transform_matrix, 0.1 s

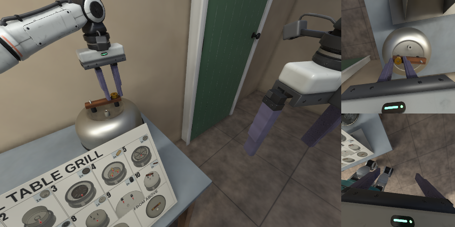R 369 -200 312, 0 0 -100, 26 -97 0, 128. L 592 266 265, 0 0 -100, -70 72 0, 34. Base. Camera 155 9 551, 77 8 -63, 10 -99 0
right matrix: 0.966 0.257 0.000 0.369 0.257 -0.966 -0.001 -0.200 0.000 0.001 -1.000 0.312; gripper: 0.128
left matrix: -0.716 -0.699 0.002 0.592 -0.699 0.716 -0.002 0.266 0.000 -0.003 -1.000 0.265; gripper: 0.034
base: 0.000 0.000 0.000

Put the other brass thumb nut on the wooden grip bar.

left matrix: -0.717 -0.698 0.003 0.592 -0.698 0.716 -0.003 0.266 0.000 -0.004 -1.000 0.280
